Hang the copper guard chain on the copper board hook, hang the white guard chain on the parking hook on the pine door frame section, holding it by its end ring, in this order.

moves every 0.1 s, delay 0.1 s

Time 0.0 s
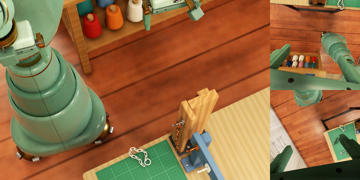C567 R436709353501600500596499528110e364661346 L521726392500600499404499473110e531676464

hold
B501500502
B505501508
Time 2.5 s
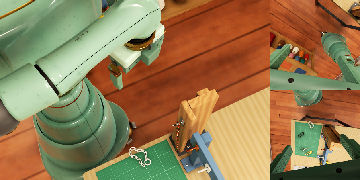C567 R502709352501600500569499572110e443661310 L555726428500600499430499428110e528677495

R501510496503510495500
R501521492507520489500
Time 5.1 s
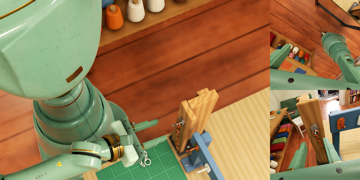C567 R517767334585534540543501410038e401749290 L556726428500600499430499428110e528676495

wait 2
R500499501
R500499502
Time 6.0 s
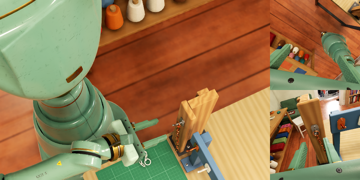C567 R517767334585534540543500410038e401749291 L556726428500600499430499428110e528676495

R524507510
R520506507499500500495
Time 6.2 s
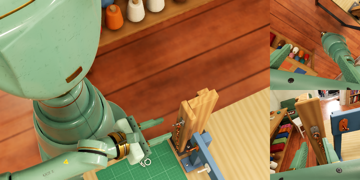C567 R523769337585534541543501410035e409752294 L555726428500600499430499428110e528676495

R514505505
R510503504
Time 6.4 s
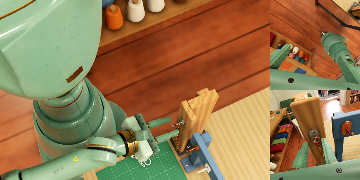C567 R527770338585534541543500410030e411752294 L556726428500600499430499428110e528676495

R506502502
R503501502
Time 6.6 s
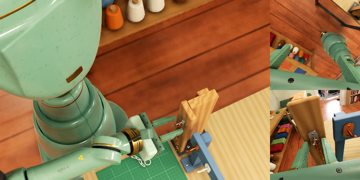C567 R530771339585534540543500410030e414753296 L555726428500600499430499428110e528676495

R501500501
R500500500
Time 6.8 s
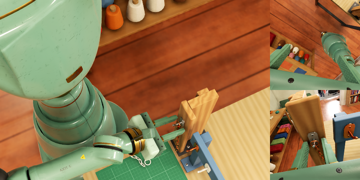C567 R530771339585535540543500410030e414753296 L556726428500600499430499428110e528676495

hold
R500500500500500500470
hold
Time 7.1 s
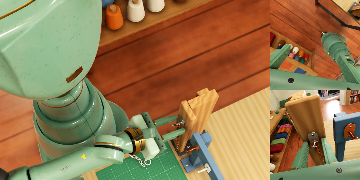C567 R530772339585535540543500410030e414753296 L555726428500600499430499428110e528676495

hold
hold
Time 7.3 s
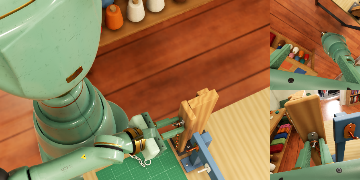C567 R530772339585535540543500410020e414753296 L556726428500600499430499428110e528676495

hold
hold
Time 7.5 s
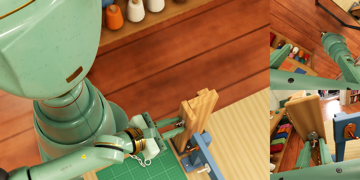C567 R530772339585535540543500410020e414753296 L556726428500600499430499428110e528676495

hold
R497497499
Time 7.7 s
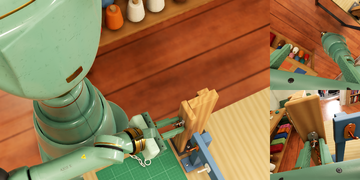C567 R530772339585535540543500410020e414753296 L556726428500600499430499428110e528676495

R494494498
R493494498
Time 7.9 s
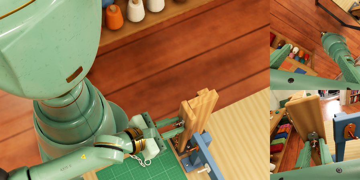C567 R530771339585535540543500410020e414753296 L556726428500600499430499428110e528676495

R493494497
R491493496
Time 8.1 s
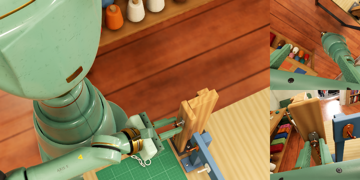C567 R528770339585535540543500410020e413752295 L555726428500600499430499428110e528676495

R490492494
R491494485
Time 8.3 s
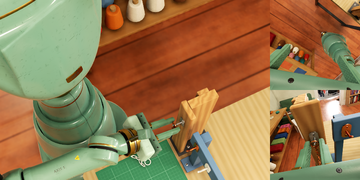C567 R526769338585535540543500410020e411752294 L556726428500600499430499428110e528676495

R492495475
R499497470
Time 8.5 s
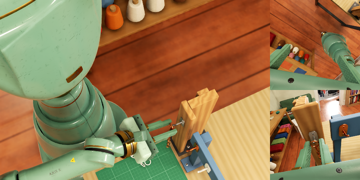C567 R524767335585535540543500410020e408750292 L555726428500600499430499428110e528677495

R508499469
R515501471
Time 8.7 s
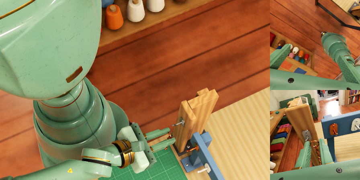C567 R524766328585534540543500410020e407746289 L555726428500600499430499428110e528677495

R517502475
R511501485
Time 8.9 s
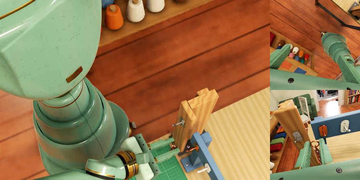C567 R527767322585535541543500410020e409745289 L555726428500600499430499428110e528676495

hold
hold
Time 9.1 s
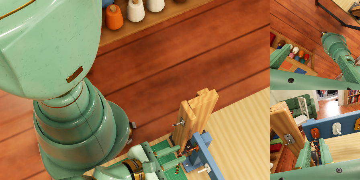C567 R530767318585535541543500410020e411745289 L556726428500600499430499428110e528676495

R499499500500500499500
hold
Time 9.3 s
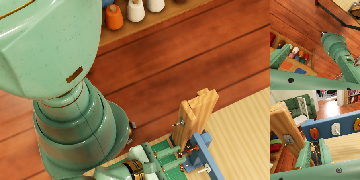C567 R530767318585535540543500410020e411745289 L555726428500600499430499428110e528676495

hold
R506501503
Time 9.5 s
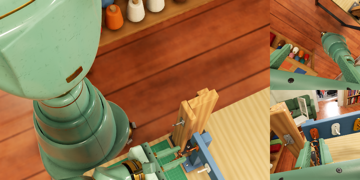C567 R530767318585534540543500410020e411745289 L555726428500600499430499428110e528676495

R511502506
R512504506
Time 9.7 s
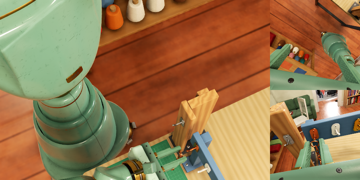C567 R531767318585534541543500410020e412745290 L555726428500600499430499428110e528676495

R511505505
R510506505
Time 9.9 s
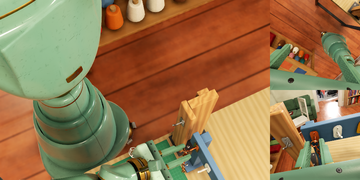C567 R534768319585534541543500410020e415746291 L556726428500600499430499428110e528676495

R508506504
R505505503
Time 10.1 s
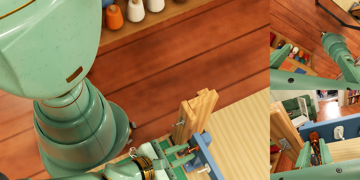C567 R536769320585534541543500410020e417746292 L556726428500600499430499428110e528676495

R503504501
R501502501
